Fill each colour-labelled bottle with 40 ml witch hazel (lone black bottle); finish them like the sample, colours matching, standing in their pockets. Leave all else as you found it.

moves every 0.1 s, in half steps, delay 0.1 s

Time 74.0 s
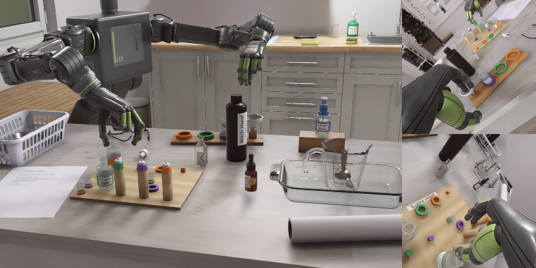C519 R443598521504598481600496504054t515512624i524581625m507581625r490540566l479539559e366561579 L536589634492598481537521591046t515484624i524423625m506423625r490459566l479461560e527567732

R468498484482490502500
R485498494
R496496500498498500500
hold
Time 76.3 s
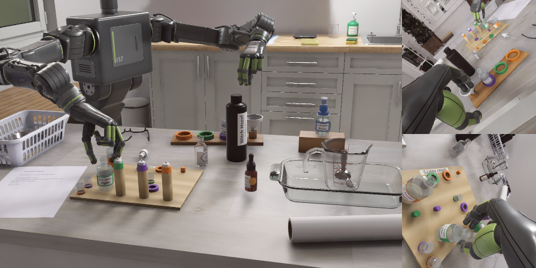C519 R435607515504593464599500513029t515525625i524569625m506569626r490540566l479539559e360562581 L536589634492598481537521591046t515484624i524423625m506423625r490459566l479461560e527567732

Ri500495500m500495500
R500498504500498500500t500503500i500495500m500496500
Rt500502500i500495500m500496500
Rt500503500i500495500m500495500
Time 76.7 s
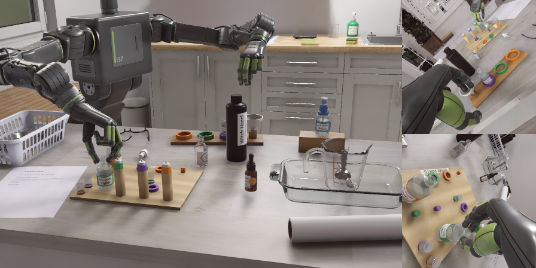C519 R435607515505593464599501514015t515532624i524563625m506562625r490540566l479539559e360562581 L536589634492598481537521591046t515484624i524423625m506423625r490459566l479461560e527567732

R499496504500498500500t500504500i500495500m500495500
Rt500499500i500500499m500495500
R500486502t500507498i499497499m500498499
R500474504t501515495i499493498m499495497r500500497l500500498
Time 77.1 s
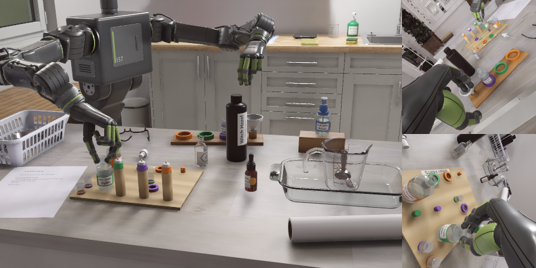C519 R435607515505593465599500516011t515532625i524559626m506557626r490540566l479539559e360562581 L536589634492598481537521591046t515484624i524423625m506423625r490459566l479461560e527567732

R512468519i499493498l501500497
R522470536
R525478539t502514496i498490497m500493497r500500497l501501497
R523488538t502516494i498489496
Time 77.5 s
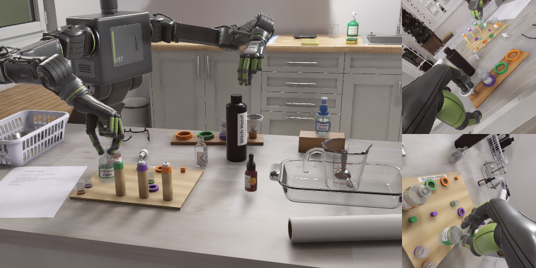C519 R438602518505593465599501516008t515535624i524559626m506557625r490540563l479539557e360561581 L536589634492598481537521591046t515484624i524423625m506423625r490459566l479461560e527567732

R522494536500502500500t503518493i498488496m500492496r500500497l500500498
R527494539500504500500r500500497l500500498
R539492554500506500500i497489496l500500498
R551492572500506500500r500501497l500501498
